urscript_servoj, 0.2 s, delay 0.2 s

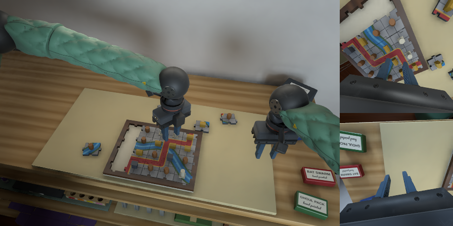R joints 126 77 -121 120 -82 90 25, 615 -472 95, 0 0 -100, -26 96 0, 34. L joints 107 12 -100 106 -76 79 -38, 623 -179 81, -1 0 -100, 78 -62 -1, 34. Torso joints 502. Camera 77 -316 733, 69 18 -70, 27 -96 2
servoj([2.2007, 1.3489, -2.1117, 2.0922, -1.4283, 1.5727, 0.4398]) # right
rq_move(177) # right
servoj([1.8622, 0.2081, -1.7516, 1.8431, -1.3269, 1.3839, -0.6588]) # left
rq_move(176) # left
set_torso([0.502])

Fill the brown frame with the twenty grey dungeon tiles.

servoj([2.2007, 1.3490, -2.1118, 2.0943, -1.4292, 1.5719, 0.4417]) # right
servoj([1.7828, 0.0703, -1.7122, 1.5215, -1.3615, 1.4520, -1.4551]) # left
